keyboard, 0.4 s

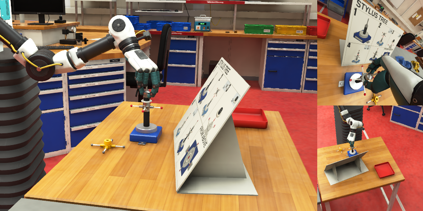R -33 283 1141, -1 100 1, 73 1 -68, 24, tips 16 27 124, 24 66 125, 7 68 126, -10 41 57, -22 41 52. Base. Camera 437, 0 28 96, 100 -2 0

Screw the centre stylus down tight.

> a2 s1 q48 ring 0 -1 5 little 1 -1 5
